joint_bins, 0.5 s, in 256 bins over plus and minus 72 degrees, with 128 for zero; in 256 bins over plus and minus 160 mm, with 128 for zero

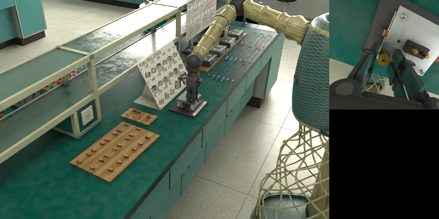R joints 101 50 57 112 88 65 -101, 673 -240 923, 0 0 -100, -31 -95 -1, 29. Torso joints 758. Base. Camera 674 1484 1934, 8 -84 -53, -100 -9 0

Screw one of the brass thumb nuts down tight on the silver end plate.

129 128 127 128 128 128 112 39 128 128 128 128
